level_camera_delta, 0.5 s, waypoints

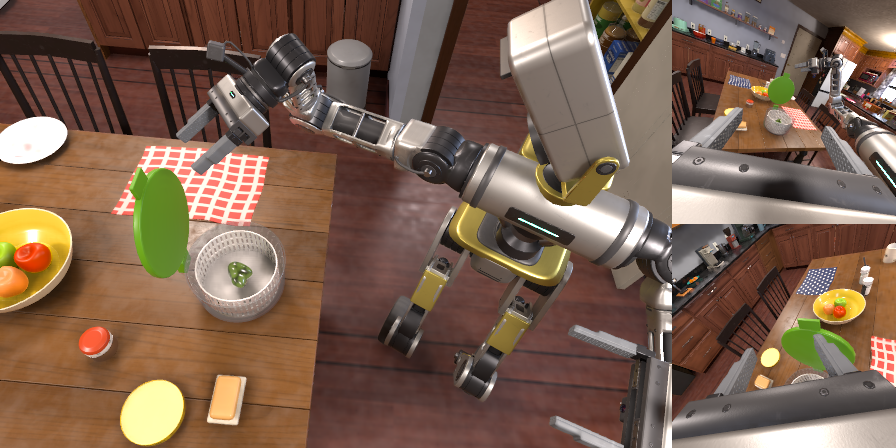R -205 493 480, -74 49 -47, -47 13 87, 80. L 323 530 143, -90 7 43, 42 -12 90, 110. Camera 953, 4 82 57, 100 -5 0

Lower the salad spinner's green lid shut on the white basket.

R409555493522556467500 L500500500
